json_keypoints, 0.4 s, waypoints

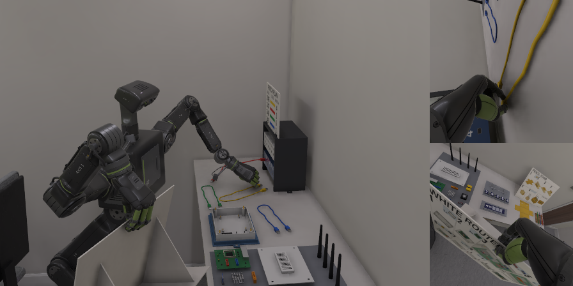R 320 -591 374, -27 1 -96, 96 0 -27, 0, tips 15 36 124, 20 49 125, 4 49 123, -12 46 121, -28 48 109. L 413 502 16, 45 55 -71, -78 63 -1, 0, tips 14 -37 124, 19 -59 126, 7 -44 68, -9 -40 60, -21 -40 55. Base. Camera 789 -1472 905, -27 91 -32, 96 28 -2
{"right": {"points": [352.6, -591.8, 489.6, 310.3, -590.9, 376.9, 329.5, -590.9, 371.5], "thumb": [15.0, 36.4, 123.7], "index": [20.4, 49.2, 124.9], "middle": [4.0, 48.8, 123.4], "ring": [-12.3, 46.3, 121.5], "little": [-27.7, 47.9, 108.6]}, "left": {"points": [359.4, 436.3, 100.5, 405.5, 508.2, 15.7, 421.0, 495.6, 15.8], "thumb": [13.9, -36.8, 123.8], "index": [19.1, -59.1, 125.6], "middle": [6.7, -43.9, 67.7], "ring": [-9.4, -40.2, 60.3], "little": [-20.9, -39.9, 54.5]}, "base": [0.0, 0.0, 0.000]}

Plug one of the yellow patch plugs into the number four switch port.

{"right": {"points": [352.8, -591.4, 490.5, 310.6, -590.5, 377.7, 329.8, -590.5, 372.3], "thumb": [13.9, 60.3, 113.6], "index": [19.3, 32.9, 116.8], "middle": [4.4, 46.3, 122.2], "ring": [-11.2, 42.2, 119.4], "little": [-28.1, 48.0, 108.7]}, "left": {"points": [358.2, 435.5, 102.1, 403.3, 507.5, 16.7, 419.2, 494.5, 16.7], "thumb": [18.9, -64.8, 110.8], "index": [21.4, -30.2, 111.0], "middle": [6.7, -44.0, 63.7], "ring": [-9.9, -40.7, 57.6], "little": [-21.1, -40.8, 51.9]}}
